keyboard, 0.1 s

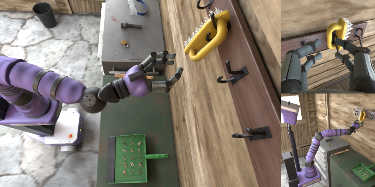R 130 369 250, 91 -19 37, -39 -4 92, 30, tips 18 -23 147, 18 23 147, -18 24 147, -18 -23 146. Camera 950, 8 91 40, 100 -9 0

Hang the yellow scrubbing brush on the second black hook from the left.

> a4 f1 s1
